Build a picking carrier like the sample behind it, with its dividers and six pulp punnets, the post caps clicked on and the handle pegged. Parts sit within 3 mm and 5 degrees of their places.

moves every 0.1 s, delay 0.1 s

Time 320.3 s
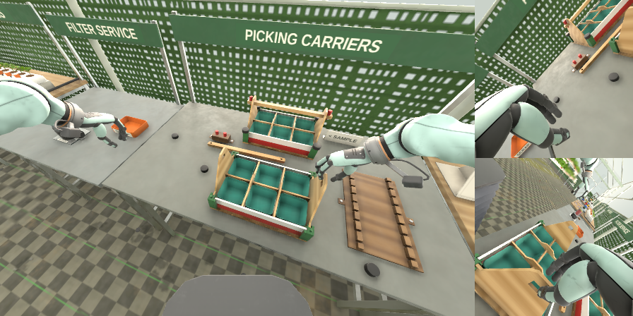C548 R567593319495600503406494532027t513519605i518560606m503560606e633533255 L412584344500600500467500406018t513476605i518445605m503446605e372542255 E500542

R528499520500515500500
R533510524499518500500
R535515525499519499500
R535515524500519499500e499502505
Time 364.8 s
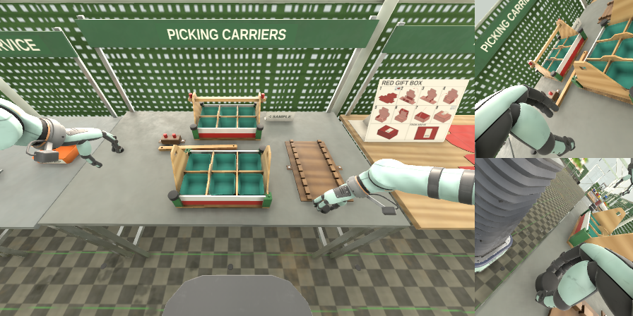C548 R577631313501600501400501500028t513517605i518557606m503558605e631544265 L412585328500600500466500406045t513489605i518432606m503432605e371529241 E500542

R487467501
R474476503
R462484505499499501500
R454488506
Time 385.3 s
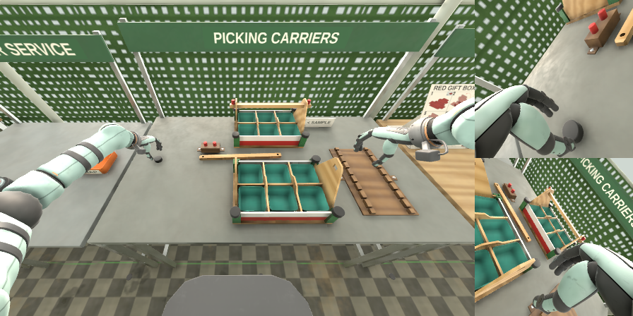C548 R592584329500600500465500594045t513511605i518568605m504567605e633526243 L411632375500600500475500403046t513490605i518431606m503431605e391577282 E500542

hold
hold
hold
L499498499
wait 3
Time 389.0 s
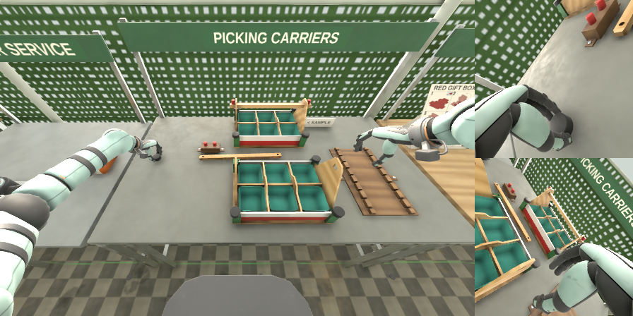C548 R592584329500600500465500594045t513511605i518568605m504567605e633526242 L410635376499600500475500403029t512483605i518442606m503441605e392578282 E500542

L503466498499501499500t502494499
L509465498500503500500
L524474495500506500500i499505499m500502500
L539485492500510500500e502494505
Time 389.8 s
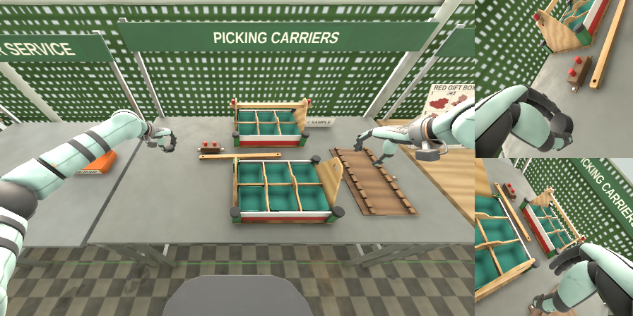C548 R592584329500600500465500594045t513511605i518568605m504567605e633526242 L438619371500600500453500412029t513483605i517441606m503441605e393572286 E500542

L552493490500514500500
L551493490500514500500
L551493490500513499500
L552493490500513499500
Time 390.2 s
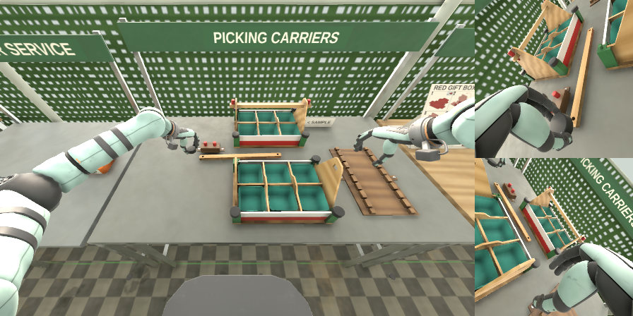C548 R592584329500600500465500594045t513511605i518568605m504567605e633526242 L462617367500600500436500424029t513483605i517441606m503441605e401574292 E500542

L552493490500513500500
L552493489500513499500
L551493489500513499500
L549494490500513500500
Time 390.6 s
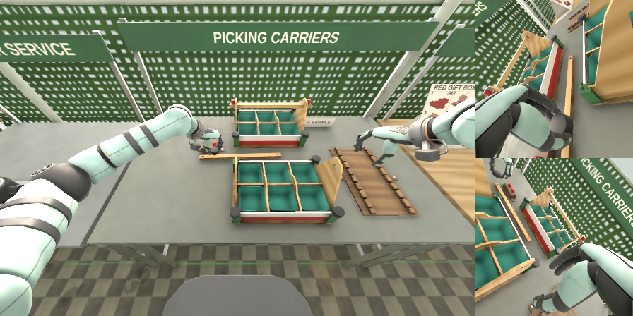C548 R592584329500600500465500594045t513511605i518568605m504567605e633526242 L485614363500600500421500438029t513483605i517441606m503441605e413574299 E500542

L542498492500511500500
L532504493500508499500
L517510496500505499500
L505513498
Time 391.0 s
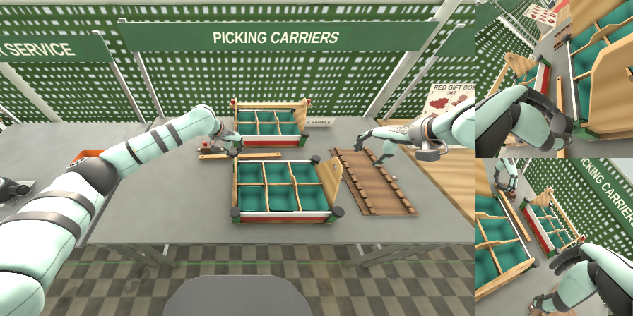C548 R592584329500600500465500594045t513511605i518568605m504567605e633526242 L500616360500600499414500449029t513483605i517441606m503441605e424576302 E500542

L500509498
hold
hold
hold
L499500500502500501500t500489498i500508498m501503499
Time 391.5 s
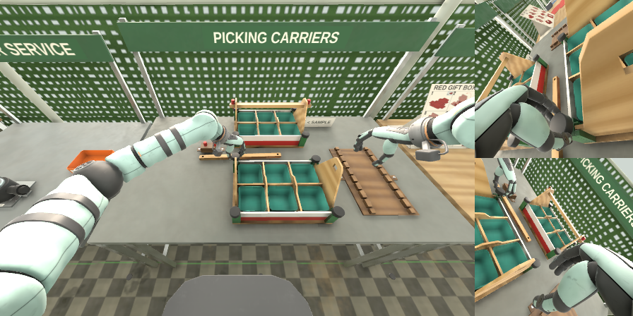C548 R592584329500600500465500594045t513511605i518568605m504567605e633526242 L500619360501600499414500449029t513483605i517441606m503441605e424577302 E500542

L498503500503500502500t501484496i500511497m501505498
L499503499502500501500
L499502499t502484496i499512497m500505498
L499502499
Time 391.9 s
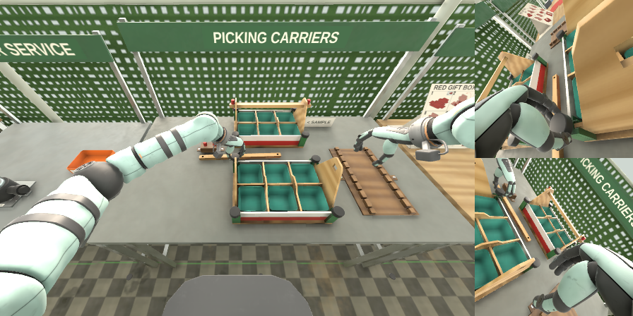C548 R592584329500600500465500594045t513511605i518568605m504567605e633526242 L500621361499600502414500449027t512482604i518442605m504442605e424578302 E500542

L499502499
L499502499
L499502499
hold
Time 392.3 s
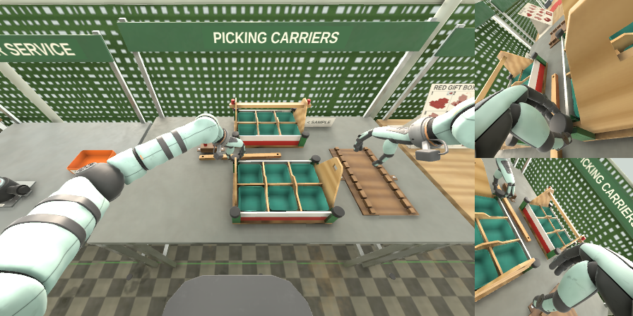C548 R592584329500600500465500594045t513511605i518568605m504567605e633526242 L500622361499600502414500449027t512482604i517442605m503442605e425579301 E500542

hold
hold
Lt501492499i500506499m500502500
Lt500499500i500501500m500501500
Lt500501500i500499500m500499500
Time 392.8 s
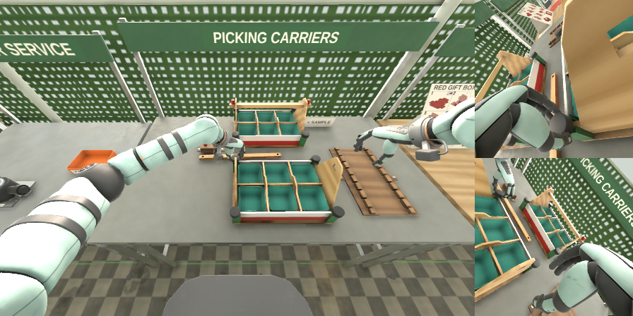C548 R592584329500600500465500594045t513511605i518568605m504567605e633526242 L500623361499600502414500449028t512483605i518442606m503442605e425579301 E500542

Lt500501500i500498500m500498500
Lt500502500i500498500m500497500
Lt500502500i500497500m500497500
Lt500505500i500493500m500494500
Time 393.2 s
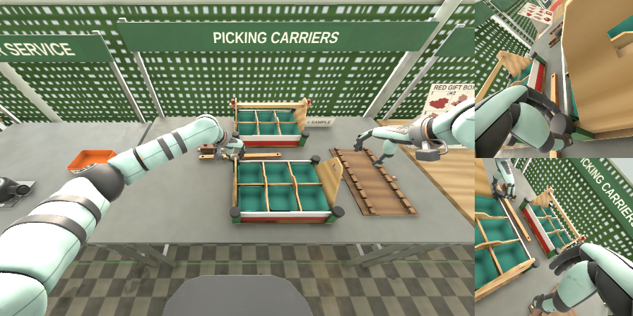C548 R592584329500600500465500594045t513511605i518568605m504567605e633526242 L500623361499600502414500449033t512485605i518440606m503440605e425579301 E500542

Lt500503500
hold
Lm500498500
Lt501500500
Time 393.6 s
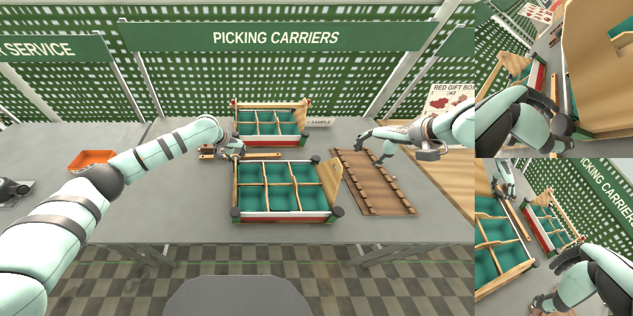C548 R592584329500600500465500594045t513511605i518568605m504567605e633526242 L500623361499600502414500449042t513488605i518433606m503434605e425579301 E500542

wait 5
L499496498
L499491498499500499500
L496489497
L491491495499500499500
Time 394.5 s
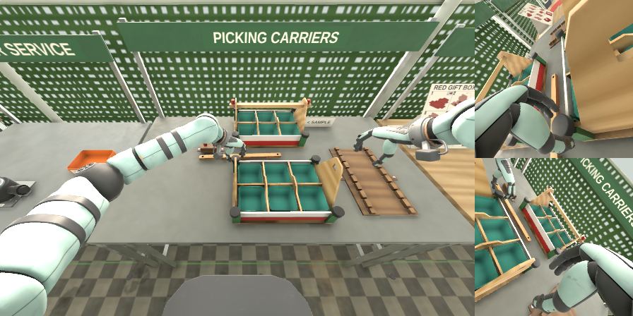C548 R592584329500600500465500594045t513511605i518568605m504567605e633526242 L500621360499600501414500449042t513488605i518433606m503434605e423578301 E500542

L487494492
L486497491
L488501493
L494505496
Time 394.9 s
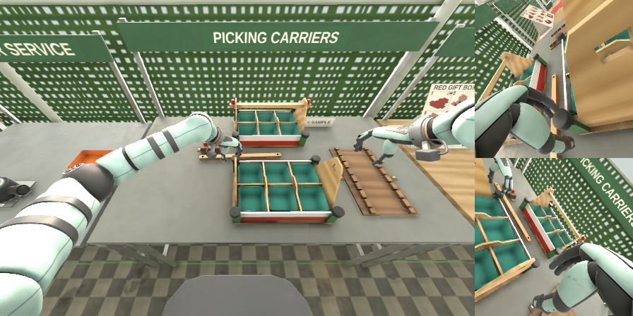C548 R592584329500600500465500594045t513511605i518568605m504567605e633526242 L495619357500600501414501449042t513488605i518433606m503434605e418578299 E500542

L498507498
L499509499
L499511499
L498513499
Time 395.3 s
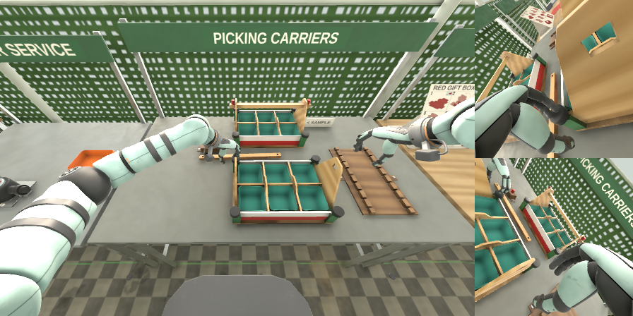C548 R592584329500600501465500594045t513511605i518568605m504567605e633526243 L494621358501600502414502449042t513488605i517434605m503434605e418579299 E500542

L498514499i500499500m501499501
hold
L498511499i501499500
L498506499
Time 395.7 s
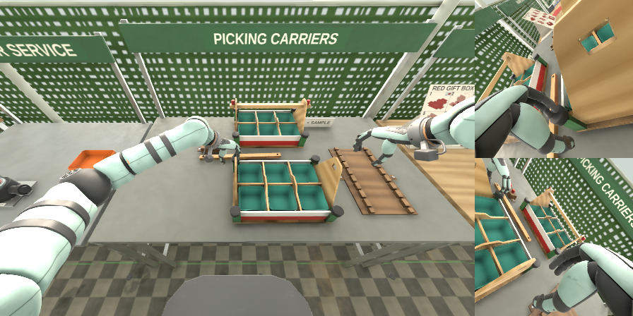C548 R592584330500600501465500594045t513511605i518568605m504567605e633526244 L494621358503600502414504449042t513488605i517434605m503434604e418580300 E500542

L499500500i501499501m501499502
L502495501
L506494503i500499501
L512495505
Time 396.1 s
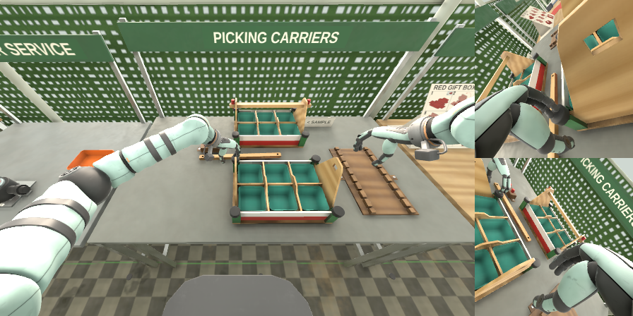C548 R592584329500600500465500594045t513511605i518568605m504567605e633526242 L495620358501600501414501449043t513488605i518433605m504433606e419578300 E500542

L512498505i499501500m500500499
L508504504
L504507502m499500499
L501508500
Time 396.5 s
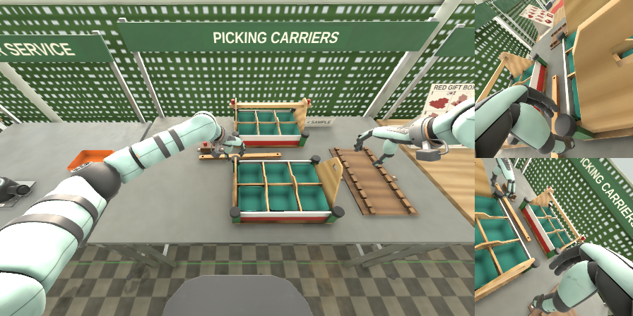C548 R592584329500600501465500594045t513511605i518568605m504567605e633526242 L499621360500600500414500449042t513488605i518433606m504433605e424578301 E500542

L499506499
L499502499
hold
hold
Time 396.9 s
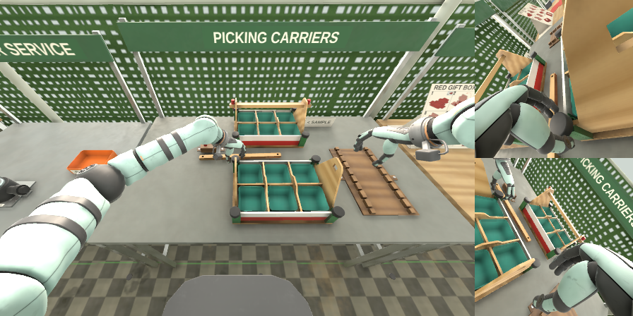C548 R592584329500600500465500594045t513511605i518568605m504567605e633526242 L500623361500600500414500449042t513488605i517433606m503433605e425579301 E500542

Lt500497500i500503500m500503500
Lt500495500i500505500m500505500
Lt500495500i500505500
Lt500495500i500506500m500505500
Lt500495500i500506500m500505500
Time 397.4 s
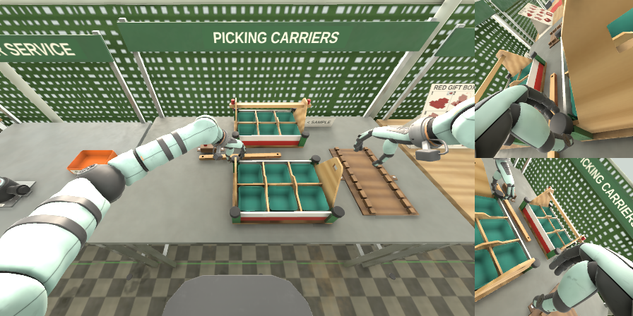C548 R592584329500600500465500594045t513511605i518568605m504567605e633526242 L500623361500600501414500449032t513484605i517439606m503438605e425579301 E500542

Lt499500500i500506500m500505500
Li500501499m500505500
Lt500494499i500505499m500501500
Lt501483496i500511497m500503499
Lt502477494i500514496m501505498
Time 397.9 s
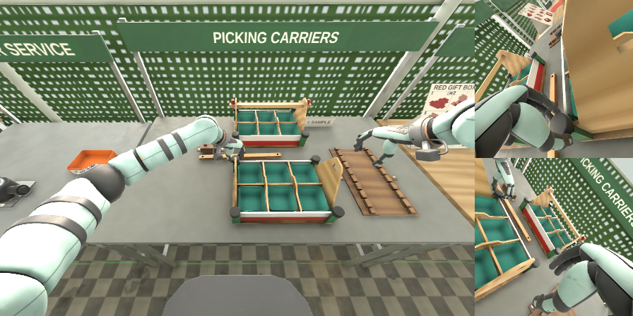C548 R592584329500600500465500594045t513511605i518568605m504567605e633526242 L500623361500600501414500449029t513483605i518441605m503442605e425579301 E500542

hold
Li499515496m501506498
Lt502478493i499516495
Lt502475492i499517495m500507497
Lt502472491i499519494m500508497
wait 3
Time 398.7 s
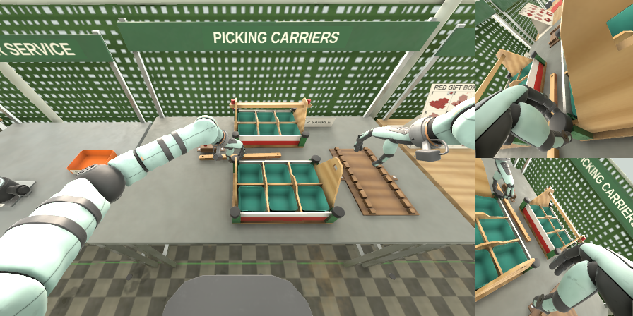C548 R592584329500600500465500594045t513511605i518568605m504567605e633526242 L500624360500600501414501449026t513481605i518442605m503443605e425580301 E500542

hold
hold
L499495498
L499494498
L499494499
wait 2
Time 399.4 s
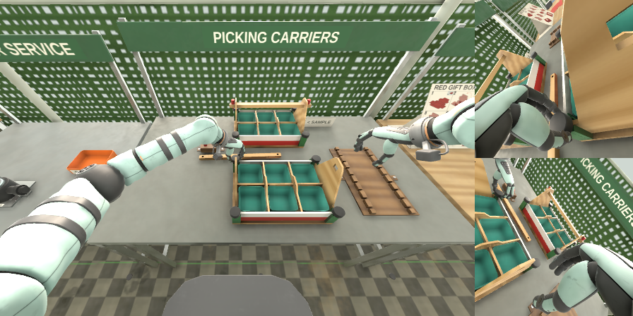C548 R592584329500600500465500594045t513511605i518568605m504567605e633526242 L500623360500600501414500449026t513481605i518442606m503442605e424579301 E500542

hold
L499497499t501486497i499510498m500504499
L499498499t500501500i500501500m500501500
L499499498i500499500m500499500
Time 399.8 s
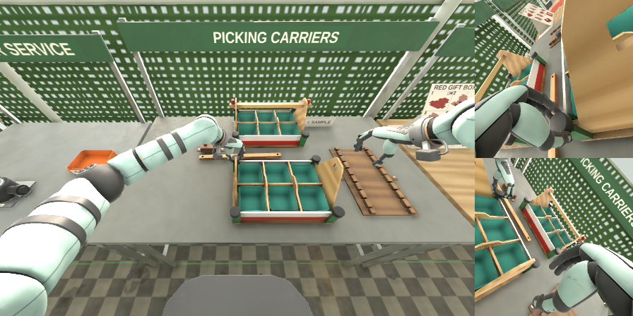C548 R592584329500600500465500594045t513511605i518568605m504567605e633526242 L500623360500600501414500449028t513482605i518441606m503442605e425579301 E500542

L499499498t500501500i500499500m500499500
Lt500501500i500498500m500498500
Lt500502500i500498500m500497500
Lt500507499i500492499m500491499
Lm500491499
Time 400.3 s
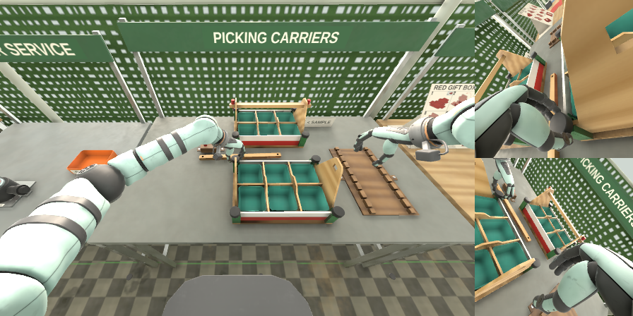C548 R592584329500600500465500594045t513511605i518568605m504567605e633526242 L500623361500600501414500449033t513484605i518438606m503438605e425579301 E500542

Lt500504500i499495500m500495500
Lt500501500i499499500
hold
hold
R492500503500501500500t500505500i500495500m500496500 L499490499
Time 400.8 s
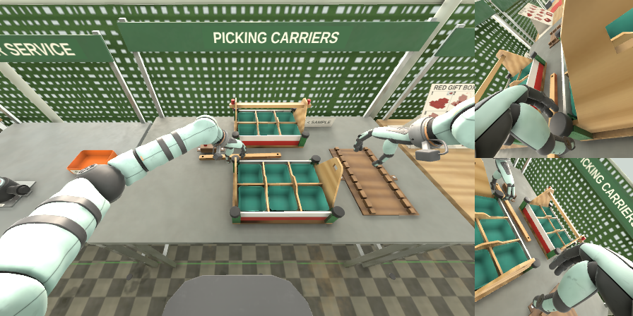C548 R592584329500600500465500594045t513511605i518568605m504567605e633526242 L500623361500600501414500449044t513489604i518432606m503432605e425579301 E500542

R484503508t500508499m500498500 L498481499
R473508515500502500500t500502500i500498500 L496474498500499500500
R462511521500504500500t500505499i500497500m500498500 L491470496500498500500
R457513523500505500500t501513497i500491498m500495499 L476474491500495500500
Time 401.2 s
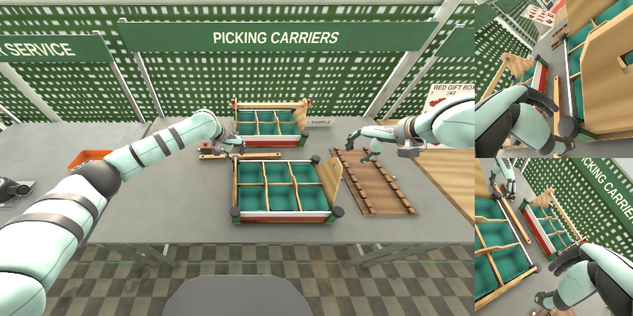C548 R583587334500600500468500595037t513515604i518564605m504565605e630526256 L499615360500600501414500448044t513489604i518433605m503432605e421574302 E500542

R456513524501505500500t500502500i500498500m500499500 L462480485499492500500
R455512524501504500500t500496500i500502500m500500501 L455483482499490500500
R455513524501504500500m500501501e472503549 L452483481500490500500
R456513524501505500500e468505547 L451484481500489500500
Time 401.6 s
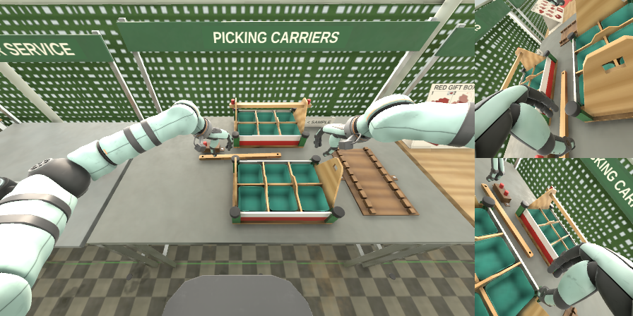C548 R564594345500600499474501597032t513518604i518562605m504563605e620527277 L483606354500600501422500438044t513489604i518433605m503432605e403570295 E500542

R456513524501505500500t500498501 L451485481499489500500
R456514525501504500500 L452485481499489500500
R457513526501504500500 L452484482499489500500
R457513525501505500500 L451484482499489500500
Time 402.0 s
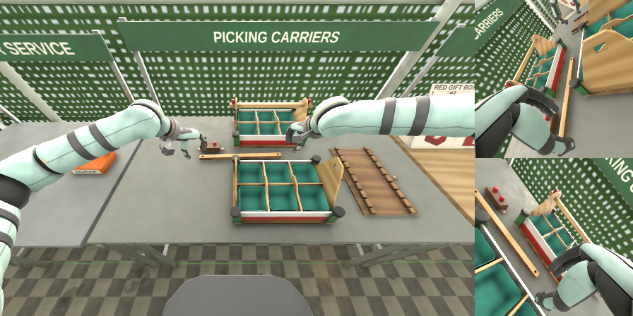C548 R544601356500600500481500598035t513515605i518563605m504563605e604532295 L461599346500600501433501426044t513489604i518433605m503432605e386562281 E500542

R456513524501505500500 L451484481499489500500
R457513524501505500500 L452484481499489500500
R458514525501505500500e450517522 L452484481499489500500
R458514525501504501500e447516518 L452484481499489500500
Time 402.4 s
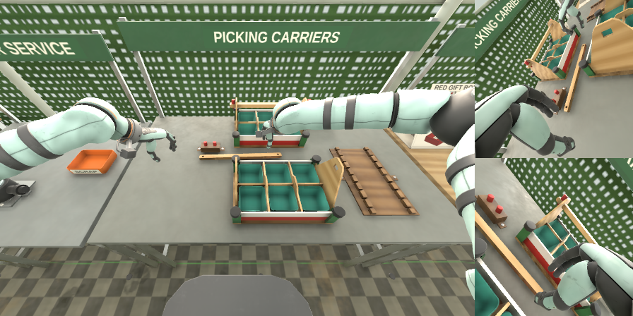C548 R525608368501600499489501599035t513515605i518563605m504563605e584538307 L440593338500600501447501415044t513489604i518433605m503432605e374550263 E500542

R459514524501504501500e446520514 L453484482500490500500
R465516520501504500500 L455485482500490500500
R474521516501503500500 L458485483499490500500
R487532509 L469488487499492500500
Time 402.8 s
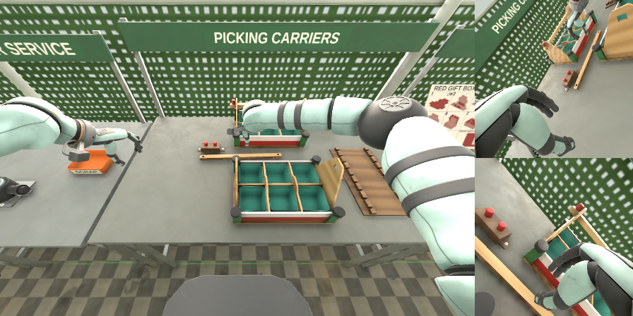C548 R508616378501600499495501600035t513515605i518563605m504563605e563548311 L419587330501600501461501408044t513489604i518433605m503432605e371533244 E500542

R497539503 L481492491500495501500
R502533500 L491495496500498501500
R502521500
R501509500
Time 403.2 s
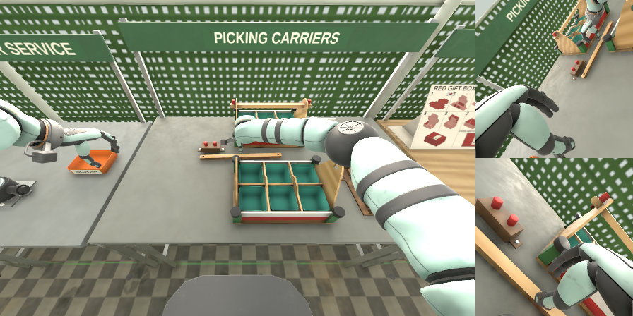C548 R505631380500600499495501600035t513515605i518563605m504563605e558559310 L411584327500600500467500406044t513489604i518433605m503432605e372528240 E500542

R501502498
hold
hold
hold
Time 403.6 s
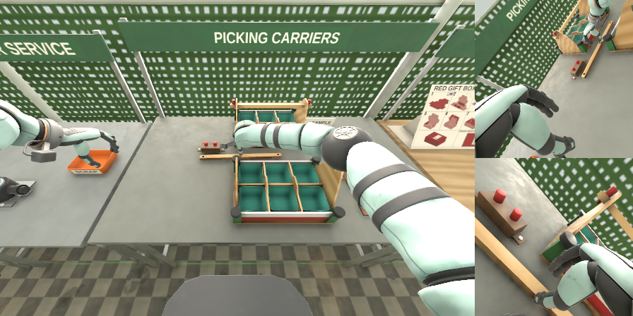C548 R505632380500600500495500600035t513515605i518563605m504563605e558559310 L411584327500600500467500406044t513489604i518433605m503432605e372528240 E500542

hold
L502499498
hold
hold
hold
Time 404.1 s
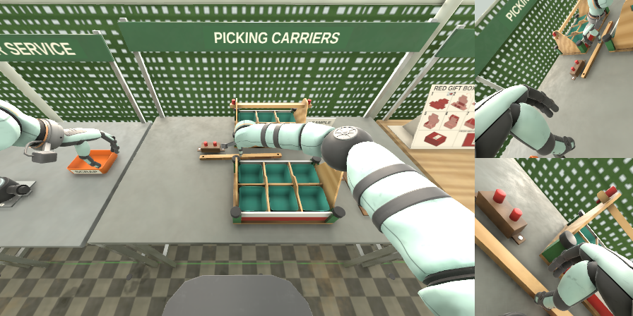C548 R505632380500600500495500600035t513515605i518563605m504563605e558559310 L412585327500600500467500406044t513489604i518433605m503432605e372528240 E500542

R502504499
R502510498
R502512498501501500500
R502513499
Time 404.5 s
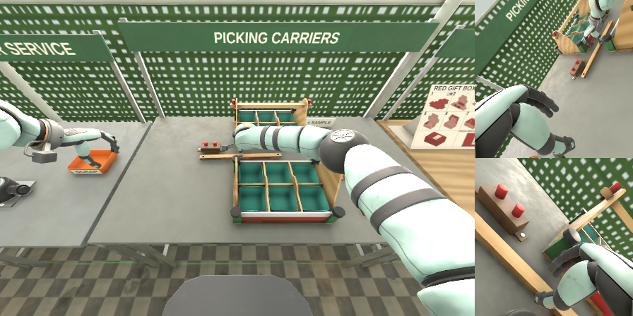C548 R506637380500600500496500600035t513515605i518563605m504563605e557562309 L412585327500600500467500406044t513489604i518433605m503432605e372528240 E500542

R502512499
R501509498
R501504498
hold
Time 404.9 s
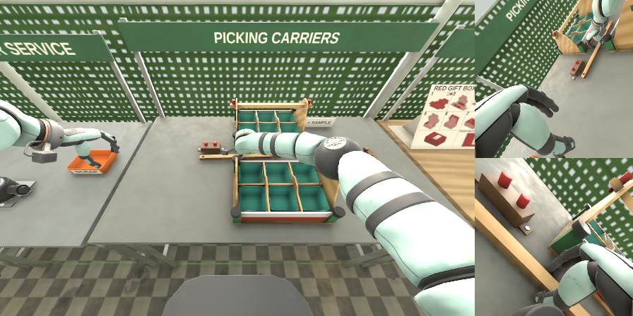C548 R506641380500600501496499600035t513515605i518563605m504563605e556565309 L412585327500600500467500406044t513489604i518433605m503432605e372528240 E500542

hold
R502499499
R502500499500499500500
hold
hold
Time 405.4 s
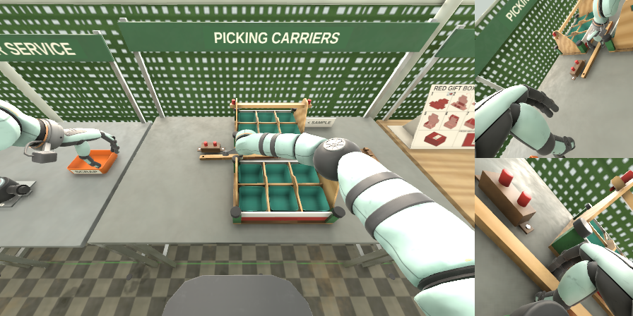C548 R506642380500600500495500600035t513515605i518563605m504563605e556566308 L412585327500600500467500406044t513489604i518433605m503432605e372528240 E500542

hold
Rt500506500i500496501m500495500 L501498499
hold
Rt500506500i500495500m500495500
Rt500506500i500493500m500494500
Rt500505500i500493500m500494500
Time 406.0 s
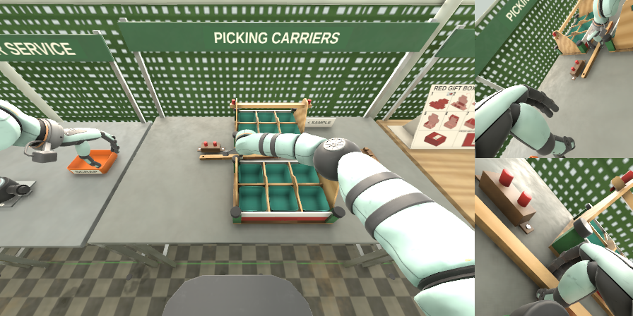C548 R506642380500600500495500600025t513521605i518559606m504558606e556566308 L412584327500600500467500406044t513489604i518433605m503432605e372528240 E500542

Rt500505500i500494500m500494500
Ri500493500m500494500
Rt500504499i500496499m500499499
R501499498t500510497i500494498m500498498
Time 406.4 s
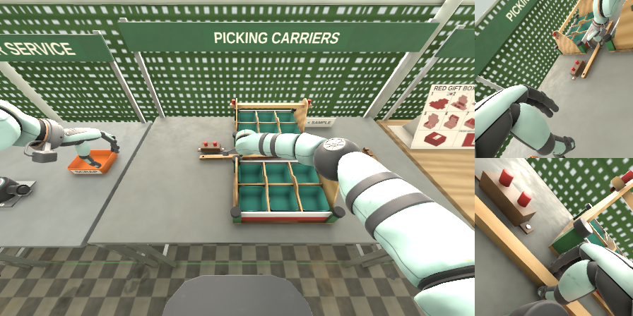C548 R506642380500600501495499600017t513523605i518553606m504553606e556566308 L412584327500600500467500406044t513489604i518433605m503432605e372528240 E500542

Rt501516495i499492497m500497498
Ri499491497m500496498
Rt501515495i499490496m500494498
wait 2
Rt502515495i500493498
hold
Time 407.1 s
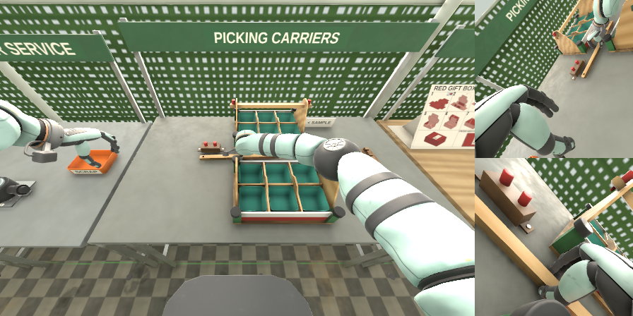C548 R506642380500600500495500600015t513525604i517552605m504553605e556566308 L412584327500600500467500406044t513489604i518433605m503432605e372528240 E500542

Rt502515496
hold
hold
hold
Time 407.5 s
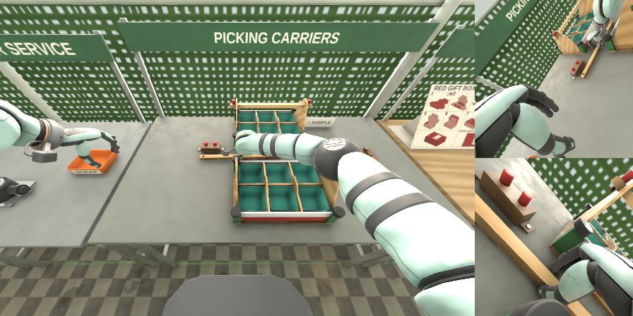C548 R506642380500600501495500600015t513525605i518553606m504553605e556566308 L412584327500600500467500406044t513489604i518433605m503432605e372528240 E500542

hold
hold
hold
R501491499
R501482499e503487503
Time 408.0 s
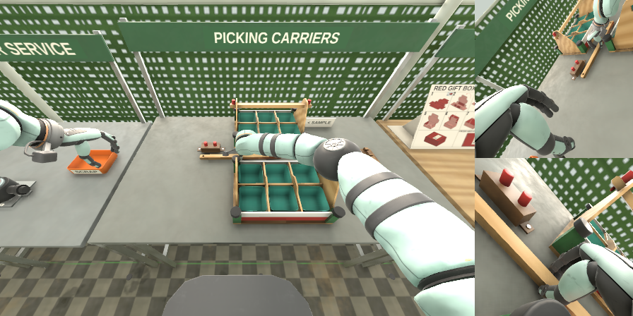C548 R506641380500600501495499600015t513525605i518553606m504553605e556565309 L412584327500600500467500406044t513489604i518433605m503432605e372528240 E500542

R501475498e505482504
R501470498e507481503
R502460498e510476503
R504454495e514471503
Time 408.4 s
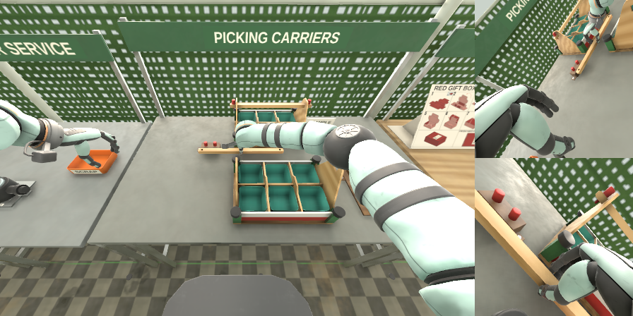C548 R506625379500600501495499600015t514525605i518553606m504553605e560555310 L412584327500600500467500406044t513489604i518433605m503432605e372528240 E500542

R513457486e524468501
R522462477499500499500
R528466471499500498500
R531468468500500497500
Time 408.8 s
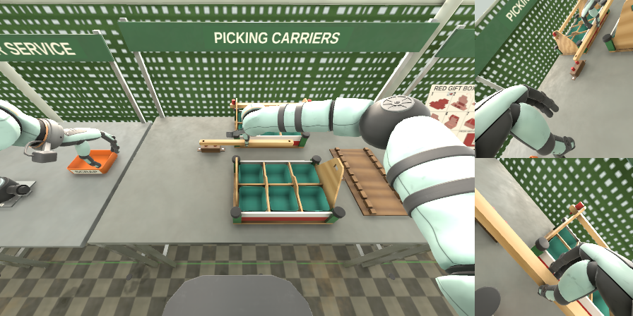C548 R514611371502600501495499600015t514525605i518553606m504553605e575540309 L412585327500600500467500406044t513489604i518433605m503432605e372528240 E500542

R533469467500501497500
R532469467499501497500
R532469467499500497500
R532470467499500497500
